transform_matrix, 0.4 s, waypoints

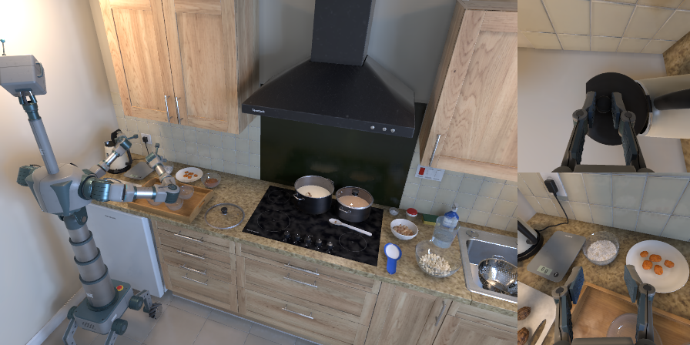R 627 -184 208, 78 30 -55, 32 -95 -7, 59. L 741 189 293, 70 70 -12, -8 -10 -99, 22. Base. Camera -1128 -1388 1399, 81 24 -54, 28 -96 0
right matrix: 0.540 0.317 0.780 0.627 0.119 -0.946 0.302 -0.184 0.833 -0.070 -0.548 0.208; gripper: 0.059
left matrix: 0.708 -0.075 0.702 0.741 -0.706 -0.096 0.702 0.189 0.015 -0.993 -0.121 0.293; gripper: 0.022
base: 0.000 0.000 0.000

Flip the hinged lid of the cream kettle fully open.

right matrix: 0.605 0.130 0.785 0.615 0.010 -0.988 0.156 -0.276 0.796 -0.087 -0.599 0.216
left matrix: 0.708 -0.061 0.703 0.740 -0.706 -0.055 0.706 0.186 -0.004 -0.997 -0.082 0.294; gripper: 0.043
